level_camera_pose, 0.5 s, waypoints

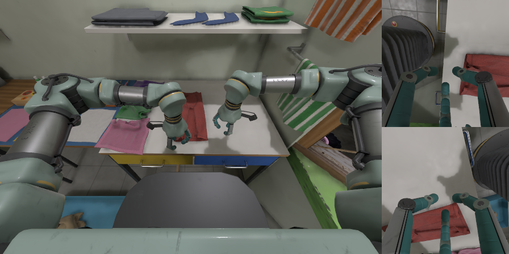R 158 466 383, 1 100 8, -80 5 -60, 33, tips 0 -25 146, 21 12 147, -22 12 147. L -60 471 307, 0 100 0, -55 0 83, 33, tips 0 25 147, 21 -13 146, -21 -12 146. Base. Head 0 50. Camera 1315, 0 77 64, 100 0 0
R540617346501600508420505440033t500500500i500500500m500500500 L485618327500600500445500583033t500500500i500500500m500500500 B500500500 E500500

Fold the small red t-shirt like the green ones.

R525623347499600502469502405034 L483623340500600500480500598034 E499500
